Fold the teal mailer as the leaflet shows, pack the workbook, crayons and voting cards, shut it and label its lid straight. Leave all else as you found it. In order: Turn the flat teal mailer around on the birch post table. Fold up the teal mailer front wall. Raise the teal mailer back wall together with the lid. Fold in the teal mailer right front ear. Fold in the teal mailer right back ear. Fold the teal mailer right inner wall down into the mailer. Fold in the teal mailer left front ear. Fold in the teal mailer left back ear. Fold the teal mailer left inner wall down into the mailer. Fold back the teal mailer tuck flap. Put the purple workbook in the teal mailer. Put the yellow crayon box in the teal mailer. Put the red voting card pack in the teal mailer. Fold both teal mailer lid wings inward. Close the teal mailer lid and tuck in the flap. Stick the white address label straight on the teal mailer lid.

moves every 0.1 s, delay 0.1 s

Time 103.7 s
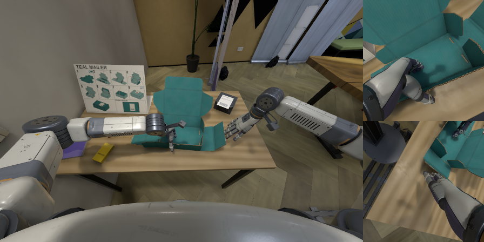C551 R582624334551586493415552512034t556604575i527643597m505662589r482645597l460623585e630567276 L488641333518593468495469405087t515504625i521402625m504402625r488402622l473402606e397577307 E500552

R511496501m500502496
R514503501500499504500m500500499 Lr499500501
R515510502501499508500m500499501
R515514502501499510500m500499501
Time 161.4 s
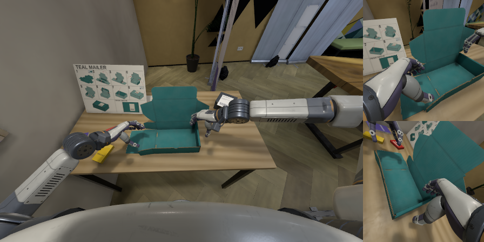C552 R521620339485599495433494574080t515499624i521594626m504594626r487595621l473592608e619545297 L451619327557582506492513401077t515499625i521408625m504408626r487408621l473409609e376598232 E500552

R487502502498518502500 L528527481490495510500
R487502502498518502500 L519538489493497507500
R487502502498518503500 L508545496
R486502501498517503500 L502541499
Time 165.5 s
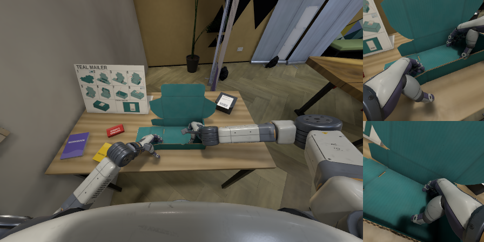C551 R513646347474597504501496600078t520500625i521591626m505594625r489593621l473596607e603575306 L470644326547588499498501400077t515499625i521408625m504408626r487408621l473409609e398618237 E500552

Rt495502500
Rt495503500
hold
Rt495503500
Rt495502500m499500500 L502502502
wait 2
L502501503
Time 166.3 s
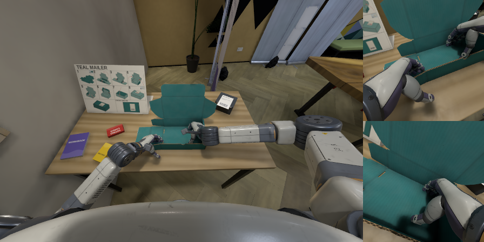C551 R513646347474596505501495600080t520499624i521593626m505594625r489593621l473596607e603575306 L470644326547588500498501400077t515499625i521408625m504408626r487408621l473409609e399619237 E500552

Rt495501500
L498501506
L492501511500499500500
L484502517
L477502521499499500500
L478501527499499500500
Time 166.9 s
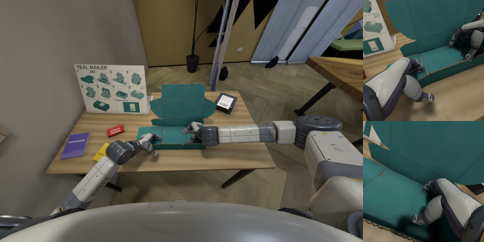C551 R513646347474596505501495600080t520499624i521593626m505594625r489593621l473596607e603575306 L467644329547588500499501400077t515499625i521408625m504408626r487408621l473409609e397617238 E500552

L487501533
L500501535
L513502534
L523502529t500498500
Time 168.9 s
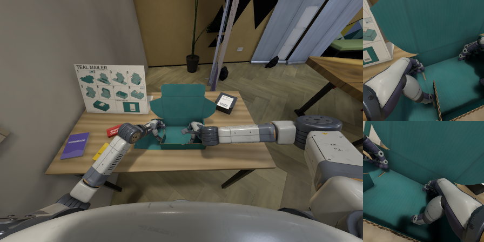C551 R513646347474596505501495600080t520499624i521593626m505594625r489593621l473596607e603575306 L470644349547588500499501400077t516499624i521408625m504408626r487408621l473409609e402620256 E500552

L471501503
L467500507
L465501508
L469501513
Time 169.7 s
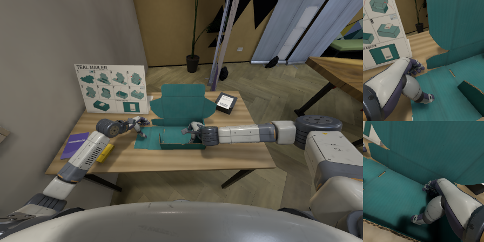C551 R513646347474596505501495600080t520499624i521593626m505594625r489593621l473596607e604575306 L447643357547588500499501400077t515499624i521408625m504408626r487408621l473409608e391612258 E500552

L505502538
L513502531
L525503516500499501500
L532504501
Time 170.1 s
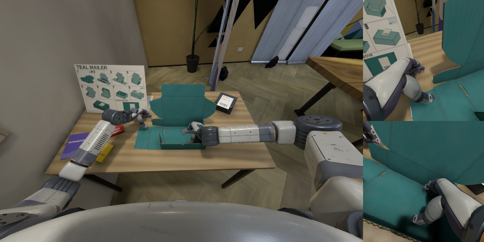C551 R513646347474597505501495600080t520499624i521593626m505594625r489593621l473596607e604575306 L450643372547588500499500400077t515499624i521408625m504408626r487408621l473409608e400613272 E500552

L528503489
L519503480
L509503472
L501503469
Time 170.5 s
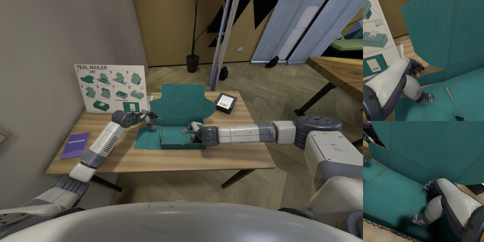C551 R513646347474596505501495600080t520499624i521593626m505594625r489593621l473596607e603575306 L460644367547588501500501400077t515499624i521408625m504408626r487408621l473409608e402616269 E500552

L498503470
L501503472
L508502473
L515502476
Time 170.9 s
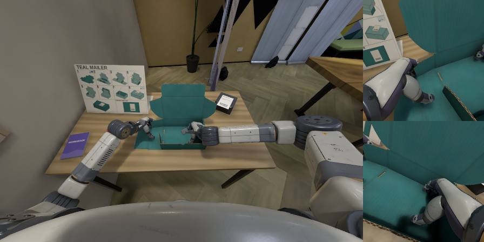C551 R513646347474596505501495600080t520499624i521593626m505594625r489593621l473596607e604575306 L460644353547588501500501400077t515499624i521407625m504408626r487408621l473409608e397616257 E500552

L522502480i500503500
L528502486
L531502494i500504501
L532502504
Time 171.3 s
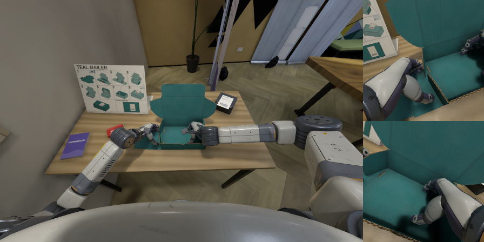C551 R513646347474596505501495600080t520499624i521593626m505594625r489593621l473596607e604575306 L467644343547588501500501400077t515499624i521406625m504408626r487408621l473409608e400619251 E500552

L531502512i500503501
L527502517
L519502517t503500500i501500500
L512502514i501499499
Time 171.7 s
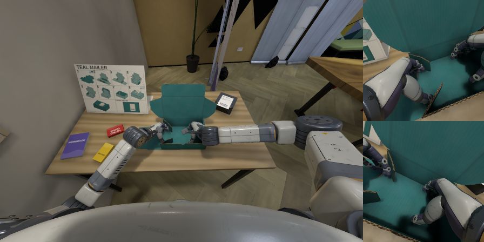C551 R513646347474596505501495600080t520499624i521593626m505594625r489593621l473596607e603575306 L479644346547588501500501400075t514498624i520410626m504408626r487408621l473409608e410623256 E500552

Li500498499
L501502503t501501500r500499500
L495502497
L489502493i500499500
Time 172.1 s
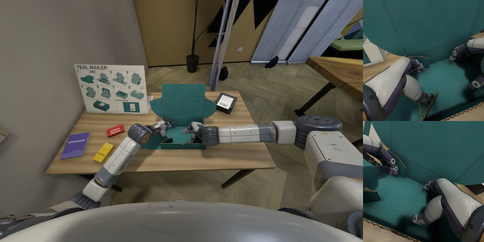C551 R513646347474596505502495600080t520499624i521593626m505594625r489593621l473596607e604575306 L482644348547588501500501400074t516498624i521409625m504408626r487407621l473409608e412624259 E500552

L484502490m500499499
L481502491t500502500
L478502496
L476502502
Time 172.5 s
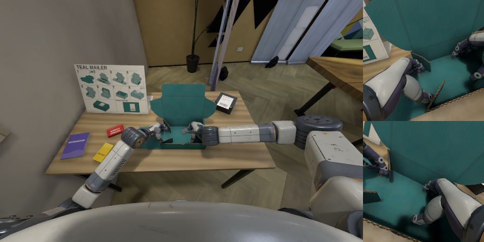C551 R513646347474596505502495600080t520499624i521593626m505594625r489593621l473596607e604575306 L475644344547588501500501400075t516498624i521408625m504408625r487407621l473409608e406622253 E500552

L477502508
L482502509m500500501
L491501507t499499500
hold
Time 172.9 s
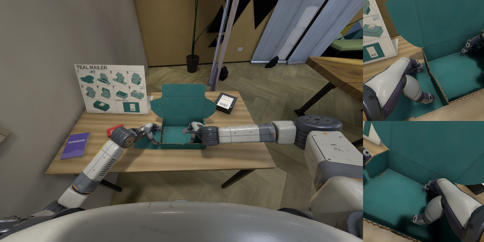C551 R513646347474596505502495600080t520499624i521593626m505594625r489593621l473596607e604575306 L465644345547588501500501400077t516499624i521408625m504407625r487407621l473409608e399618252 E500552

hold
hold
hold
hold
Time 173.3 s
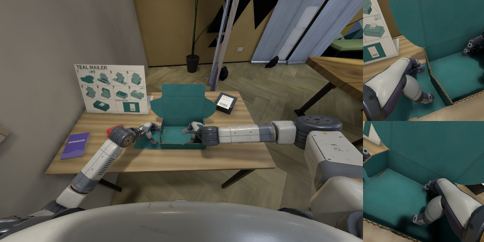C551 R513646347474596505502495600080t520499624i521593626m505594625r489593621l473596607e604575306 L464644345547588501500501400076t515499624i521408625m504407626r487407621l473409608e399618252 E500552

L502503502
hold
hold
L497500503499504502500
L491497503499509504500r500501501
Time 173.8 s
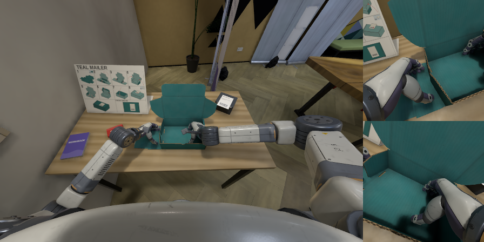C551 R513646347474596505502495600080t520499624i521593626m505594625r489593621l473596607e603575306 L465644345547589500500501400076t515499624i521408625m504407626r487406621l473409608e399618252 E500552

L486495504499513506500
L483494504499515508500
L482493504499516508500
L482493504499516508500
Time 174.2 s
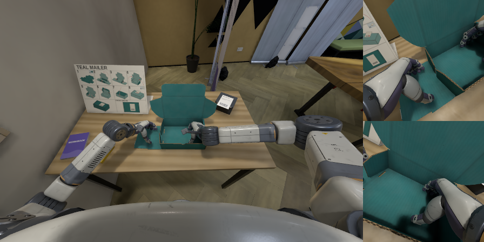C551 R513646347474596505502495600080t520499624i521593626m505594625r489593621l473596607e603575306 L456641345535593490477499403076t515499624i521408625m504407626r487407622l473409608e388609259 E500552

L482494503499516508500r500500499
L482495503499516509500
L482497503499516509500
L482497503498516508500
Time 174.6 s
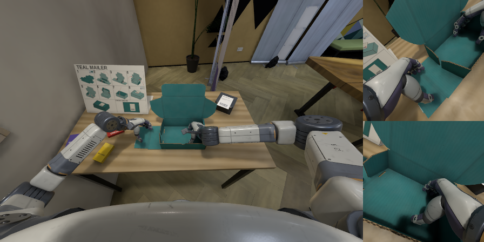C551 R513646347474596505501495600080t520499624i521593626m505594625r489593621l473596607e603575306 L448638345520597483455494411076t515499624i521408625m504407626r487408621l473408608e382602264 E500552

L481497502498516508500
L481498502499516508500
L482499502499516508500
L481499502499516509500
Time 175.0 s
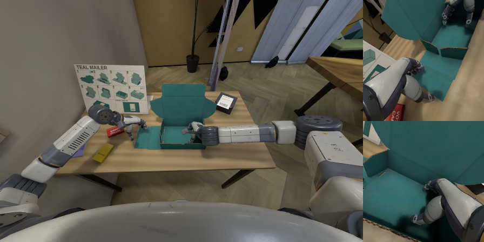C551 R513646347474596505502495600080t520499624i521593626m505594625r489593621l473596607e603575306 L438637345504598479436486424076t515499624i521408625m504407626r487407621l473408608e379596268 E500552

L482498502499516509500
L482499502499516508500
L481499502499517508500
L481499502499516509500
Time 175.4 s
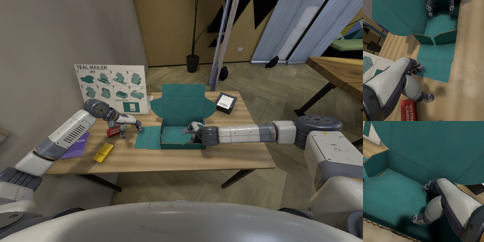C551 R513646347474596505502495600080t520499624i521593626m505594625r489593621l473596607e603575306 L430636344489597479423478439076t515499624i521408625m504407626r487407621l473408608e378592271 E500552

L481499501499516509500
L481499501498516509500
L482498501498516508500
L482499501499516508500
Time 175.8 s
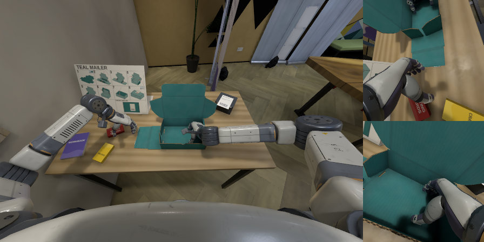C551 R513646347474596505502495600080t520499624i521593626m505594625r489593621l473596607e603575306 L420634344470594484414466462076t515499624i521408625m504407626r487407621l473408608e376588274 E500552

L481499501499516508500
L481499501499516509500
L481499501499516509500
L482499501499516508500
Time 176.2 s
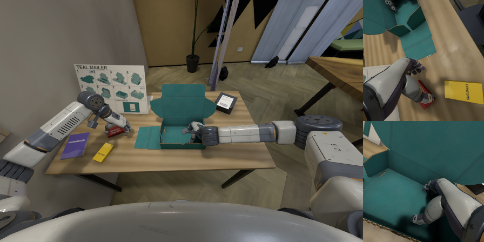C551 R513646347474596505502495600080t520499624i521593626m505594625r489593621l473596607e603575306 L410633343455589492412455484076t515499624i521408625m504407626r487407621l473408608e375584275 E500552

L485499501499513507500
L490500502499509505500
L496501502
L500501503499501501500
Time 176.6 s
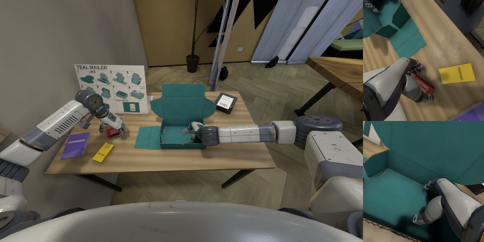C551 R513646347474596505502495600080t520499624i521593626m505594625r489593621l473596607e603575306 L405632343449586499414449496076t515499624i521408625m504407626r487407621l473408608e374583275 E500552

hold
hold
L501502503500500500500t501500500
Lt517493501i501491498m500496500r500499500
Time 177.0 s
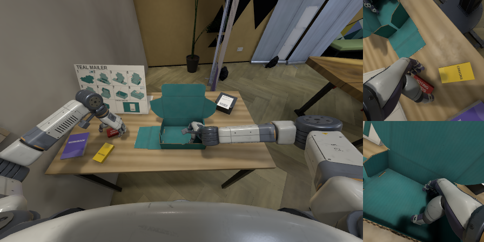C551 R513646347474596505502495600080t520499624i521593626m505594625r489593621l473596607e603575306 L405632343448586498414448497076t515499624i521408625m504407626r487407621l473408608e374583275 E500552

Lt545467495i502477493m500486500r499490500l498495498
Lt555440478i504461482m500461493r498479497l495490496
Lt537423460i505462477m500453485r496460485l491478487
Lt500428456i503477484m500462481r496464482l489473479
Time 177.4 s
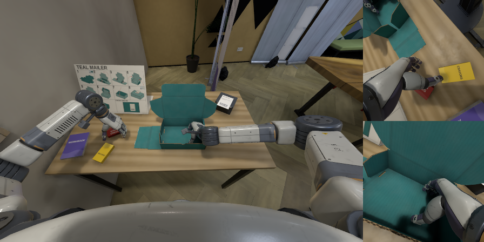C551 R513646347474596505502495600080t520499624i521593626m505594625r489593621l473596607e603575306 L405633343448586499414448497059t576443605i525370609m504370620r485383617l468398604e374583275 E500552

Li502490492m500483488l492481484
Li501494494m500491491r499490491l496491491
Lm501493493r499493493l498497496
L502503503t494497499i500500499l500500499
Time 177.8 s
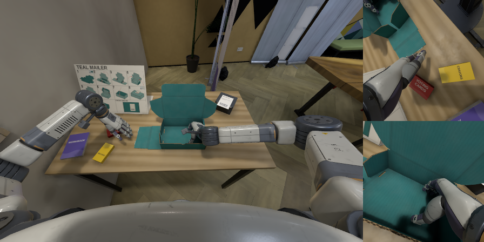C551 R513646347474596505502495600080t520499624i521593626m505594625r489593621l473596607e603575306 L405633343448586499414448497030t560399576i527358600m504350606r483360602l461380589e374583275 E500552

L504511502r500497497
L506519502i500501500
L505519502t499499500i500496495l499495494
L506514503t500499499
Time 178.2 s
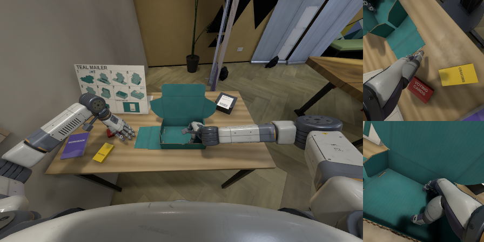C551 R513646347474596505501495600080t520499624i521593626m505594625r489593621l473596607e603575306 L406638343448586499414448497028t555397575i526362603m505346602r482356598l462382591e375585275 E500552

L510508503
L514504503l499497496
L514503502m499499499
L513504502m499497497
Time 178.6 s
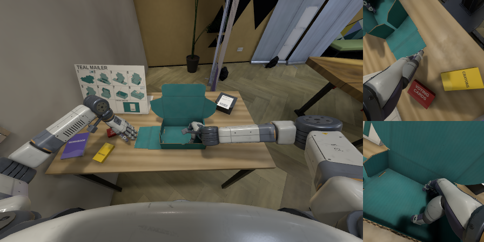C551 R513646348474596505502495600079t520499624i521593626m505594625r489593621l473596607e604575306 L410639343449586499414449496025t555396574i526359601m505352608r482356598l461380589e376586276 E500552

L510505502m499492492
L507505502m499489488
L506502502m498487486
L506499502m498486484
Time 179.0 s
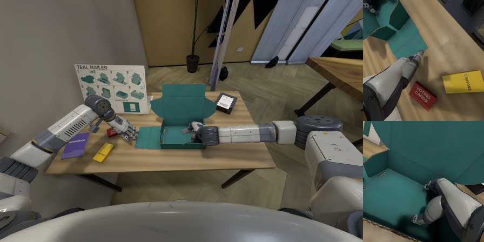C551 R513646348474596505502495600079t520499624i521593626m505594625r489593621l473596607e604575306 L411639343450586499414450496023t555396574i526359601m505356612r482356598l461380589e376586276 E500552

L506495503m499485483
L507492503m500485482
L507489503m500485483
L507488503i500501500m500486483
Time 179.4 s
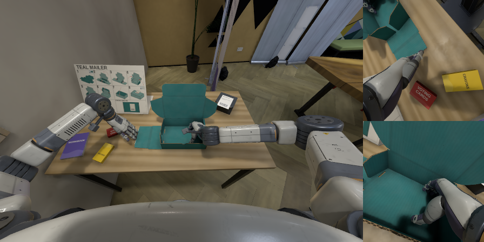C551 R514646348474596505502495600080t519499624i521593626m504594625r489593621l473596607e604575305 L411635343447585498415447496024t555396574i526359601m503354609r482356598l461380589e376585277 E500552

L509488503i501497496m501486482
L510488503m501484479
L512487503m501484478
L513487503m501484477
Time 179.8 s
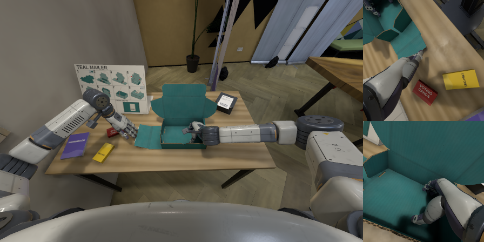C551 R514646348474596505502496600080t519499624i521593626m504594625r489593621l473596607e604575305 L412631343447585498415447496025t555396574i527360601m504352609r482356598l461380588e376584278 E500552

L513489503i500497496m501484477
L513491503i500501500m500485477
L507491503i500497496
L503492503m500496492
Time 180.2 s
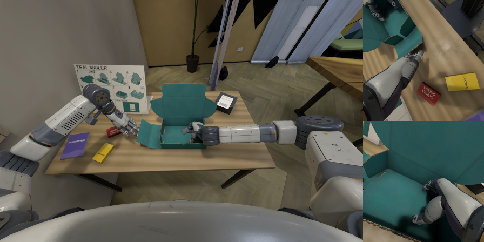C551 R513646348474596505502495600080t519499624i521593626m504594625r489593621l473596606e604575305 L416625343448586499415448497031t555396574i526361603m504339592r482356598l461379588e377584280 E500552

L496494503m500498495
L489497503m500500497
L486504503500501496500i500501500m500501498
L486511503500501491500i500497496m500500497
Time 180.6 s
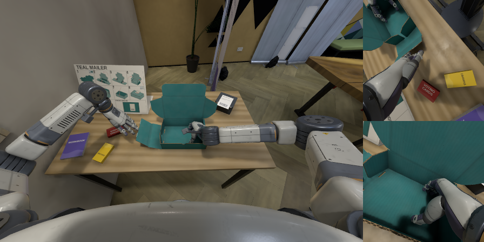C551 R513646348474596505502495600080t519499624i521593626m504594625r489593621l473596606e604575305 L413623343449586499414449497032t555396574i526359601m504339591r482356598l461379588e376582280 E500552

L485515504500501489500m500500498
L486516504500501489500m500500499
L488518504500501489500m500501502
L489520504500501489500m500504508
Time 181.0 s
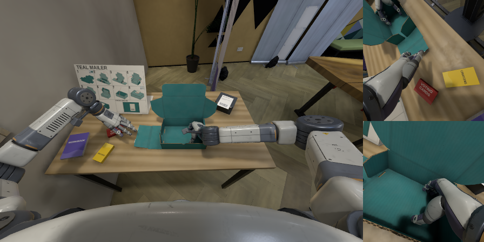C551 R513646348474596505502495600080t519499624i521593626m504594625r489593621l473596606e604575305 L407629343463593500407463498031t555396574i526359600m504340590r482356598l461379588e372582274 E500552

L489522503500502489500i500501500m500504509
L490521503500501489500i501497496
L494514503i501497496m500503505
L499505503499500498500m500503504
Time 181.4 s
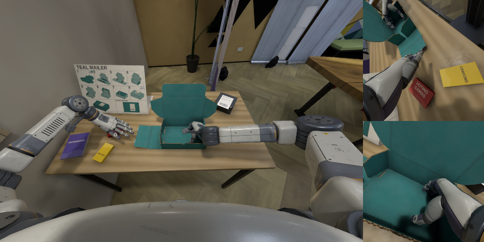C551 R513646348474596505502495600080t519499624i521593626m504594625r489593621l473596607e604575305 L403637344479598501402479499029t555396574i526360602m504344599r482356598l461379588e372583270 E500552

L501501503
Li500497496
L501501503500500501500
L503500503500500504500
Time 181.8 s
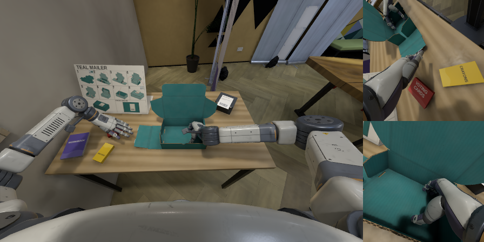C551 R513646348474596505502496600080t519499624i521593626m504594625r489593621l473596606e604575305 L403638344479598501402479500028t555396574i526360601m504347602r482356598l461379588e372584270 E500552

L504498502499500507500
L506496502499499511500
L507494502500498514500
L507494502500498514500
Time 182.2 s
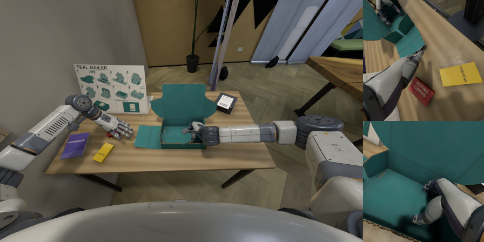C551 R513646348474596505502496600080t519499624i521593626m504594625r489593621l473596607e604575305 L404636343467594500406467499028t555396574i526360601m504347602r482356598l461379588e372583271 E500552

L507494502499499513500
L506495503499499512500
L505497503499499509500
hold
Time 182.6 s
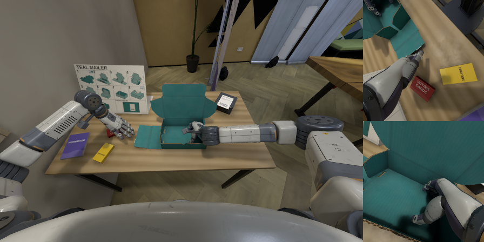C551 R513646348474596505502495600080t519499624i521593626m504594625r489593621l473596606e604575305 L406633343449586499414449497028t555396574i526360601m504347602r482356598l461379588e374583275 E500552

hold
hold
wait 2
L500502502
hold
